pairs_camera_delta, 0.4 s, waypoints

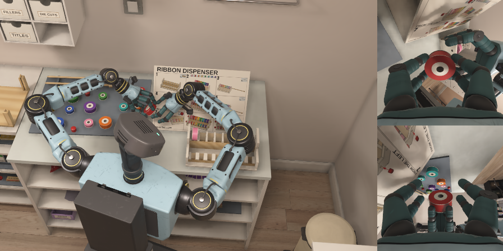R -125 -61 1839, -67 36 65, -21 75 -63, 66, tips 19 -41 131, 19 41 131, -19 42 131, -19 -42 131. L -170 -76 1835, 70 56 44, 68 -34 -64, 39, tips 19 27 130, 19 -28 131, -19 -29 131, -19 29 131. Base. Camera 1544, 2 -63 -77

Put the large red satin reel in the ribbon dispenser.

R: position x=-1 y=+0 z=-1 rotation rx=+0.1 ry=-0.1 rz=+0.2 grip=+1 thumb thumb_x=+0 thumb_y=-1 thumb_z=+0 index index_x=+0 index_y=+0 index_z=+0 middle middle_x=+0 middle_y=+0 middle_z=+0 ring ring_x=+0 ring_y=+0 ring_z=+0 | L: position x=+21 y=+5 z=-4 rotation rx=-0.2 ry=+0.7 rz=-0.6 grip=-15 thumb thumb_x=+0 thumb_y=-13 thumb_z=-3 index index_x=+0 index_y=+20 index_z=-6 middle middle_x=+0 middle_y=+22 middle_z=-6 ring ring_x=+0 ring_y=-22 ring_z=-7 | base forward=+0 left=+0 turn_left=+0.0
